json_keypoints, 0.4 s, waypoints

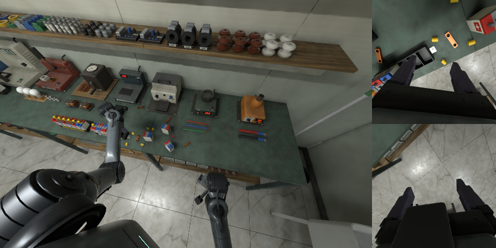R 321 -24 1067, 0 0 -100, 0 -100 0, 94. L 282 651 1030, 0 1 -100, -26 -97 -1, 74. Base. Camera 213 41 1794, 40 31 -86, 60 -80 0
{"right": {"points": [320.5, -23.7, 1186.7, 320.5, 33.2, 1066.7, 320.5, -80.8, 1066.8]}, "left": {"points": [281.8, 650.2, 1149.7, 269.6, 605.8, 1029.4, 293.6, 696.3, 1029.9]}, "base": [0.0, 0.0, 0.000]}

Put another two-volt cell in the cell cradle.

{"right": {"points": [320.7, -23.9, 1186.9, 320.6, 33.1, 1066.9, 320.6, -80.9, 1066.9]}, "left": {"points": [328.0, 565.7, 1147.4, 338.3, 520.6, 1027.2, 317.2, 611.9, 1027.6]}, "base": [-0.4, -0.2, 0.000]}
